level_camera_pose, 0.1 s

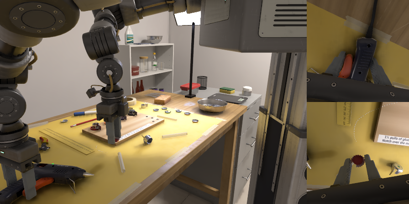R -121 297 633, 0 100 0, 30 -1 95, 31. L -309 338 442, 0 100 0, -89 0 45, 57. Base. Camera 357, 0 28 96, 100 0 0
R470574408500600500530499595031 L423585360500600500411500545057 B500500500

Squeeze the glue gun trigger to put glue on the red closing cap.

R469575394500600500526500597029 L423584360500600500411500545055
